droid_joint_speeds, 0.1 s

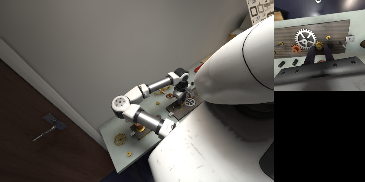R joints -29 101 86 132 79 85 75, 520 -216 53, 0 -1 -100, -5 100 -1, 29. Torso joints 508. Base. Camera 148 202 746, 68 -26 -68, -56 -79 -26

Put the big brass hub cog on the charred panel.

[-0.28, 0.16, -0.47, -0.02, -0.42, 0.24, 0.17, 0.74, -0.001, 0.000, 0.000, 0.00]
